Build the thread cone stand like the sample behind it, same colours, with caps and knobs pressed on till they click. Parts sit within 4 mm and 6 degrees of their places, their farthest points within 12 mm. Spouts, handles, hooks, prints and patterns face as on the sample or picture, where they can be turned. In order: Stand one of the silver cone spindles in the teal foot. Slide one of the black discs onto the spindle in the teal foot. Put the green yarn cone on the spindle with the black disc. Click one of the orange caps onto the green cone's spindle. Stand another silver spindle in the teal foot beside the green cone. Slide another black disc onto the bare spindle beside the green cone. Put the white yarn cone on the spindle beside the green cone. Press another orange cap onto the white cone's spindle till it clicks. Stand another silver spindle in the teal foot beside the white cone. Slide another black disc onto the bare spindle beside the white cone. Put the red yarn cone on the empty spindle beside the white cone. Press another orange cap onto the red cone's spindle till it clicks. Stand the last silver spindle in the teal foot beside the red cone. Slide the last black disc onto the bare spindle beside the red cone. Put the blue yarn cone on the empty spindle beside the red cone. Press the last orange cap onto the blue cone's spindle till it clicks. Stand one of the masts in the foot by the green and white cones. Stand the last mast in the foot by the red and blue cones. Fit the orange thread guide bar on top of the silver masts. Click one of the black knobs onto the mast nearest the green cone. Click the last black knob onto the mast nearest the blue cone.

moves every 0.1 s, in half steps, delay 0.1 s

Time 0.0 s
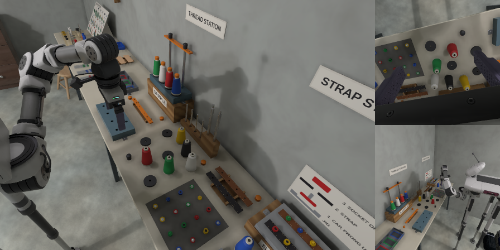C542 R445613387499600500446500584110e372592424

hold
R500494500
R500482500e500482500
R500464500e500464500
R500452500e500454500
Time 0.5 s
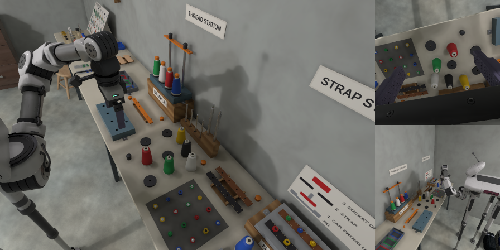C542 R445610387499600500446500584110e372591424

R500450500e502454500
R500452500e502454500
R500456500e500454500
R500466500e498458502
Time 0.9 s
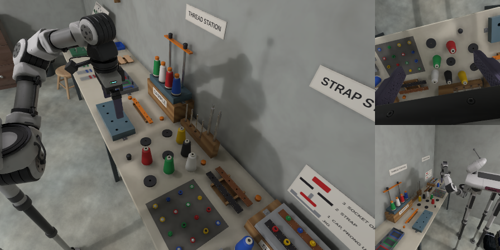C542 R445598387499600500446500584110e372579423

R500482500e498474502
hold
hold
hold
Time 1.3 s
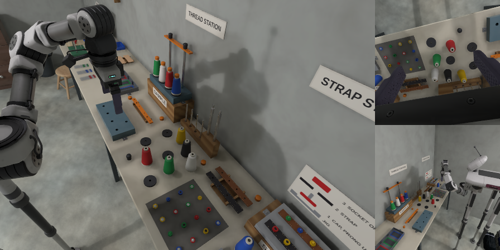C542 R445596387499600500446500584110e372575424

hold
hold
Re509510506
Re521522515
hold
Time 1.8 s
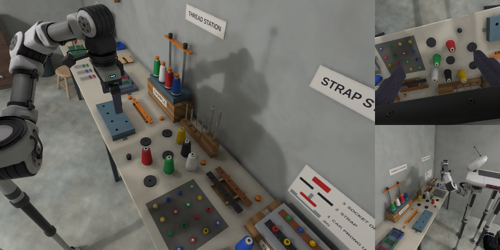C542 R445596387499600500446500584110e373576424

hold
hold
B502500500
B511501500
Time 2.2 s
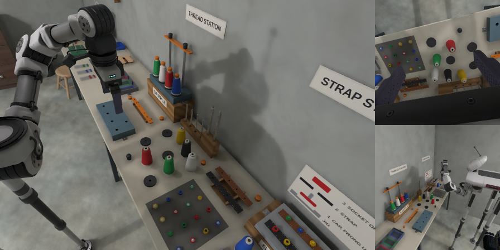C542 R445596387499600500446500584110e374578426

B526503500
B539505500
B541505500
B532504500
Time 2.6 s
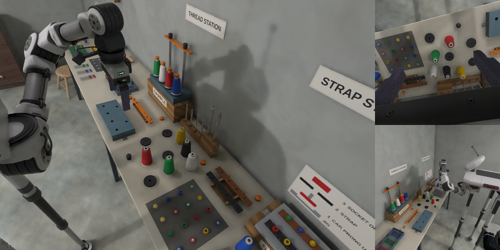C542 R454596394499600500446500584110e385578434

B515502500
hold
hold
hold
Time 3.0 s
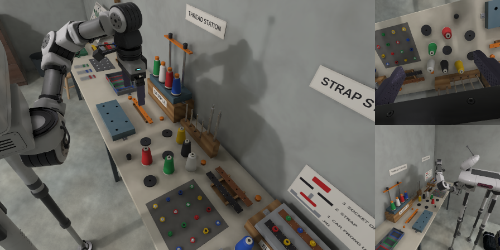C542 R459596398499600500446500584110e388578437

hold
hold
hold
R491490516500484500500
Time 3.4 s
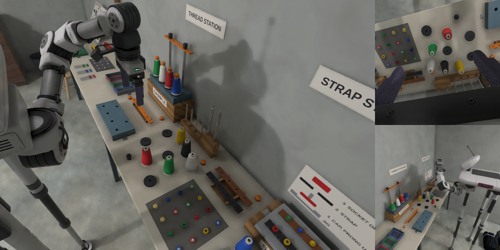C542 R459596398499600500446500584110e388578437

R482482538498464500500
R473486566498442502500e452502492
R469498587498426502500e449516499
R474512596498418502500e449522501
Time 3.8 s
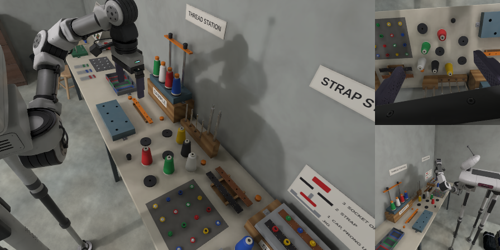C542 R455594408499600499423500564110e379579436

R482520595496414501500e457520499
R491524589496412501500e468518502
R497526586498412500460e478518504
R504530582498414500460e484510499
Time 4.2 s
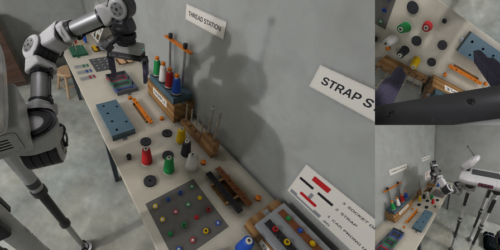C542 R451598427500600495400500505110e372583436

R512534579498414500460e490508500
R517536574498414498500e496504501
R523538571498414498460e500504502
R526540568500412498460e507504505
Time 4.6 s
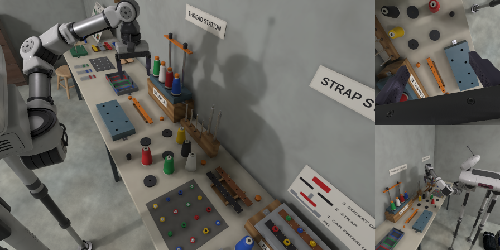C542 R454605444503600494416499445081e371584436

R532540563500412498460
R537542560499414496470
R538544556499414496500
R542544553501412496500e523500506
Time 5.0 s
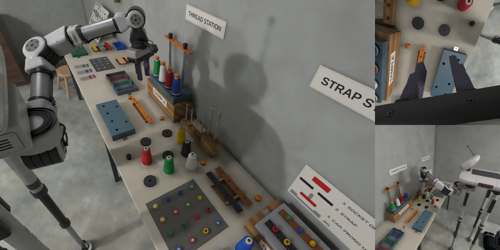C542 R459612456507600496458499409031e373584437

R546544551501412496500e531516517
R549546548501412496500e538518518
R552548544501414496500e542526521
R554550539504414497500e548524518
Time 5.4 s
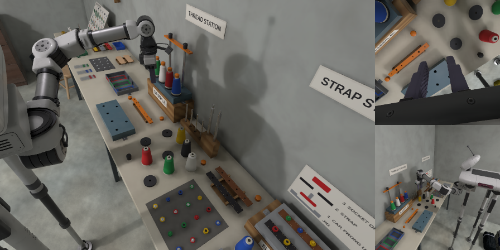C542 R468622467510599502521499402030e379586440

R555552537504412497500
R557554537504412497500
R559554532504412497500e566524515
R562556528504412497500e574534515
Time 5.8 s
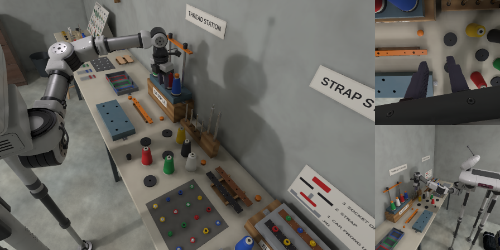C542 R479633476508599509575500434030e390589443

R565560525504412499500
R567562521504412499500
R570564516504414499500
R569566512504418501500
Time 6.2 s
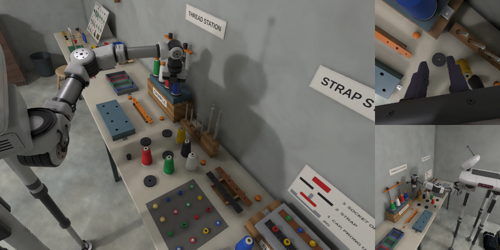C542 R493645482501599514600500493030e407595445

R567566509504424501500
R556556504504438501500
R538544499504456499500
R520524498502476500500
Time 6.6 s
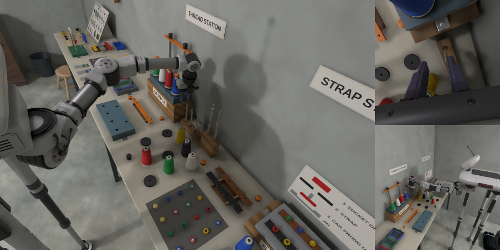C542 R506658484492599515589501545030e428602442

hold
hold
hold
hold
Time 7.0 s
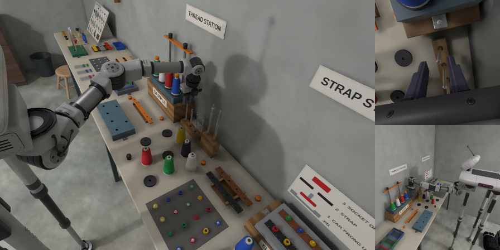C542 R509661484491599514584500555030e431604441

R500516502
R500532502
R498544502
R500544500
R500538500
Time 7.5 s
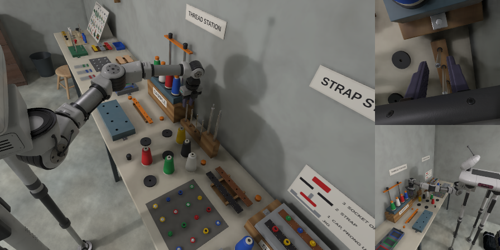C542 R509666485491599514584500554030e431607441

R500528500
R500516500
hold
hold
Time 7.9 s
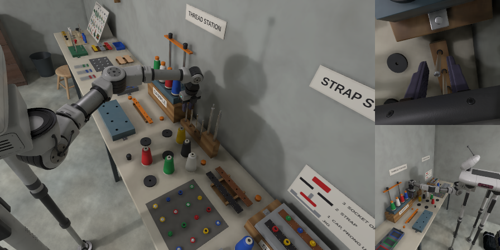C542 R509673485491599514584500554030e431610442

hold
R500498500500500500470
hold
R500500500
hold
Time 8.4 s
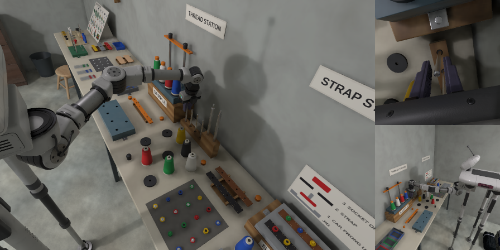C542 R509672485491599514584500554008e431610442

hold
hold
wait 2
R498474500
R498448500
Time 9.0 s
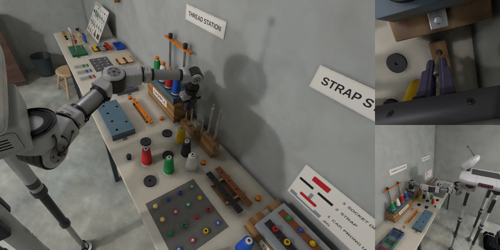C542 R509672485491599515584500554007e431609442

R493436497
R484446491
R458456479
R431466467
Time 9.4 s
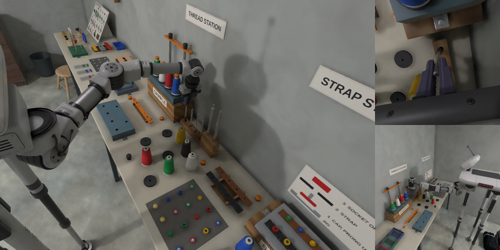C542 R506661483491598515584500554007e426602442

R409474465
R397482468
R390488473
R388492477498500498500
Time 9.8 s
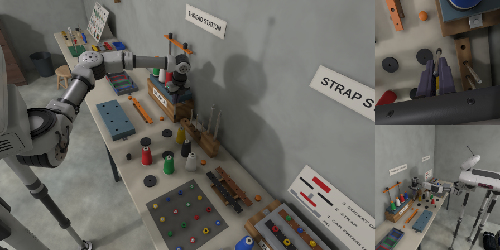C542 R490656477490598515584500554007e409596445

R388494485
R387498492500500500500e385506492
R386498500e387526492
R385498506e391522483
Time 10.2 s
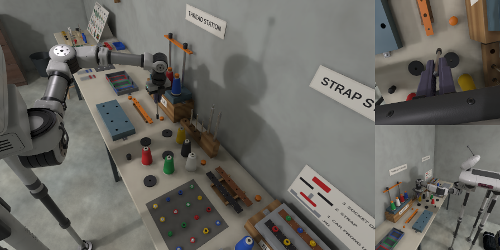C542 R466655473491598515584500554007e384593443

R386500512
R389500516
R390502523
R391502529
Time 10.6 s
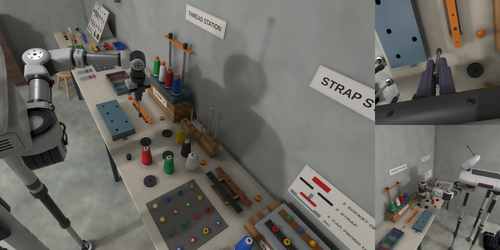C542 R442655475491598515584500554007e362596438

R393504535
R393504539
R396506545
R399506550
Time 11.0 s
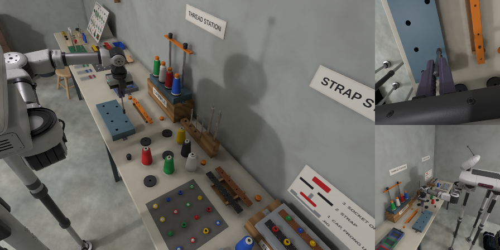C542 R417656483491599514584500554007e344598427

R403508558
R408510563
R418512563
R430512561
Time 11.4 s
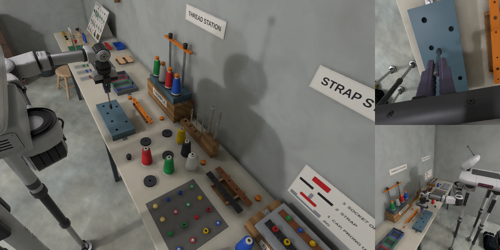C542 R399658493491599514584500554007e338600424

R448514550
R466514537
R485510519
hold
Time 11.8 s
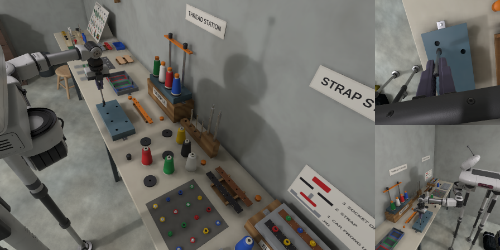C542 R386661505491598515584500554007e338604424

hold
hold
R495504505
R492510510
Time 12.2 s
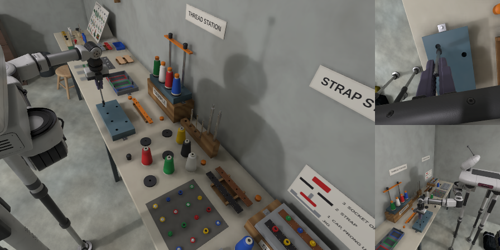C542 R386661505491598515584500554007e338604424

R494514509
R497514505
R500514500e498514502
R500514500
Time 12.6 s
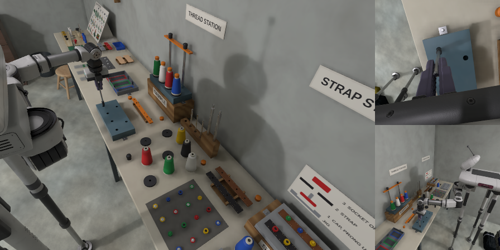C542 R385664506491598515584500554007e338606425

R500510500
hold
hold
R500516500
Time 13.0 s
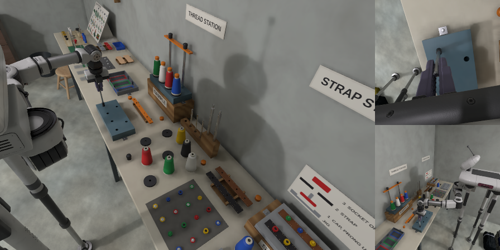C542 R385665506490598515584500554007e337607425

R500532500
R502540500
R502542500498500498500
R500532502
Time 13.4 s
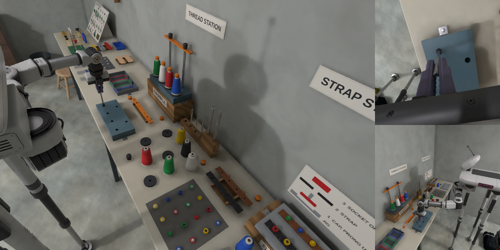C542 R385670506490598515584500554007e337610425

hold
R502512500
hold
R502510500
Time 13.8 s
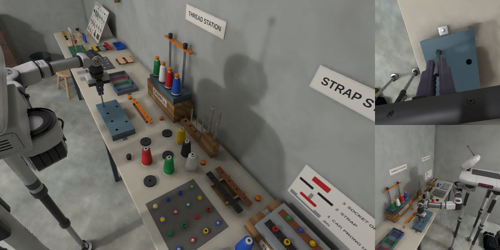C542 R385672506491598514584500554007e337610426

R502504500
R502500500498500498519
hold
R502498500500500500500
hold
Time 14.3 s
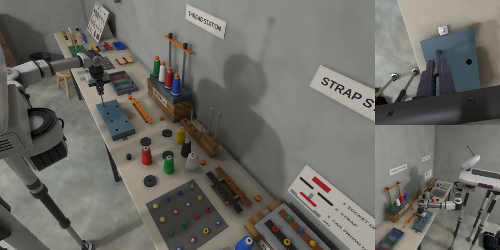C542 R385672506490599514584500554007e337610426

hold
hold
hold
hold
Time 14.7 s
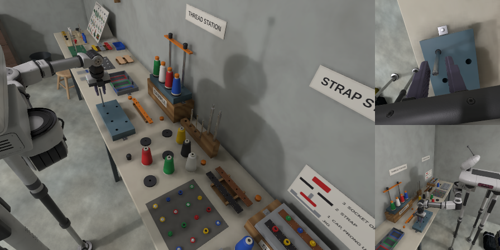C542 R385671506490599514584500554026e338610426

R498474500
R498446500
R500432500
R505436495
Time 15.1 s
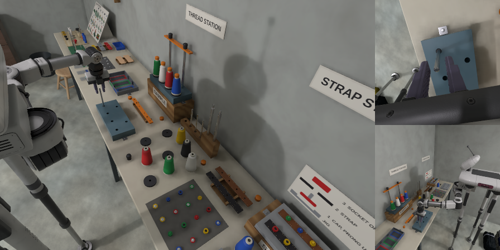C542 R385664506491599514584500554026e338606425

R523454480502500502500
R544472464
R564492448505500503500
R576506438507500503540
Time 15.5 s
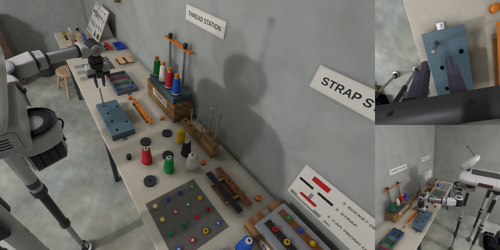C542 R391656501490598516584500554026e339600424

R579518431507500503540
R580524433507500503540
R580530433507500505540
R580532433507500505540
